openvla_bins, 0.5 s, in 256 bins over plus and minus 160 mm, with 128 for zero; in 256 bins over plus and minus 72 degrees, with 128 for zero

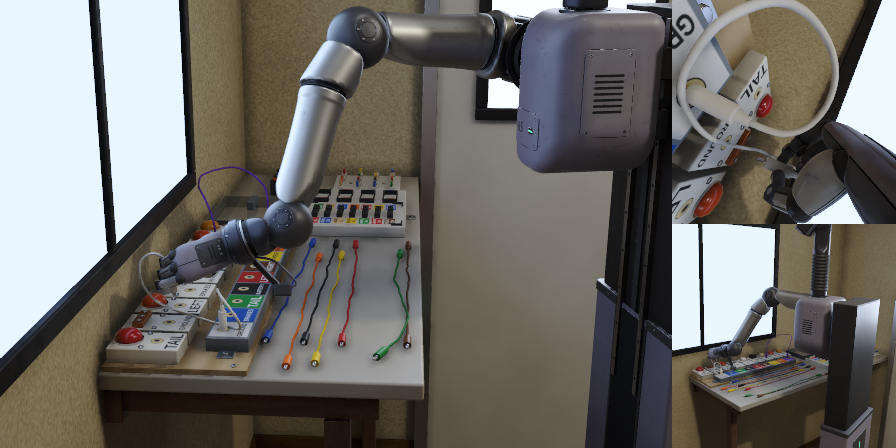R -244 84 1346, -67 31 67, -66 17 -73, 2, tips 14 28 90, 17 46 92, 6 38 53, -8 36 47. Base. Camera 543, 0 -96 -28

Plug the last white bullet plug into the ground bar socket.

126 134 131 128 128 128 0 128 124 130 128 132 131 128 128 128 128 128 128 128 128 128
